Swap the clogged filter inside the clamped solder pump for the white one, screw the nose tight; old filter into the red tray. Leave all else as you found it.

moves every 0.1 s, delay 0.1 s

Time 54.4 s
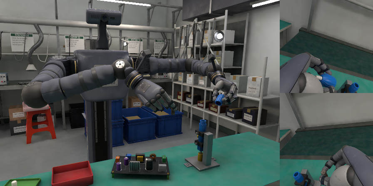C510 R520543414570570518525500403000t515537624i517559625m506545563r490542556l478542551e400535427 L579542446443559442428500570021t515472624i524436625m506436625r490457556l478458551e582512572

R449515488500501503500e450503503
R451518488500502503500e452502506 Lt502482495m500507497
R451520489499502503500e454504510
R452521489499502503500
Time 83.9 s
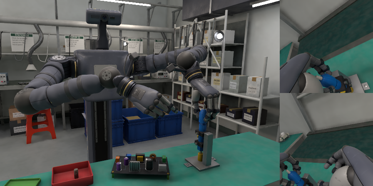C510 R523541409576556532538500408016t515525625i515569625m507544574r490540566l479539559e401539428 L555552423500600500445500584022t515473624i524436625m507436625r490458556l478458551e577495518

L500499501500532500500e508506517
L500499501500538500500t500487497i499506498m499508497r499499500
L500499501500540500500t500484496i499507498m499509496
L500499501500540501500i499508497m499510496
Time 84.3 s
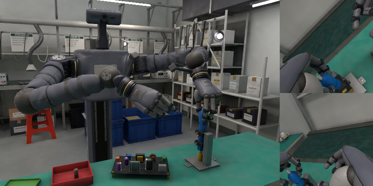C510 R523541409576556532538500408016t515525625i515569625m507544574r490540566l479539559e401539428 L555552423501600500493500600021t516472624i524436625m506436625r490457556l478458551e580499524

L500499500500540501500
L500499500500542500500e499526489
L500498500499544500500e495533478
L501499500500547500500
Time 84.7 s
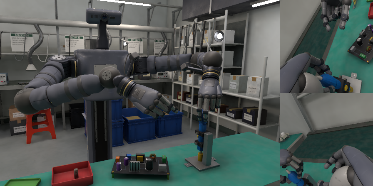C510 R523541409576556532538500408016t515525625i515569625m507544574r490540566l479539559e401539428 L555552423500600501553499585021t515472624i524437625m506436625r490457556l478458551e579510519

L501499500500551500500
L500499500500548500500t500491498i499504499m500505498
L500499500500538500500t500499500i500501500m500501500
L500499500500519500500t500502500i500499500m500499500
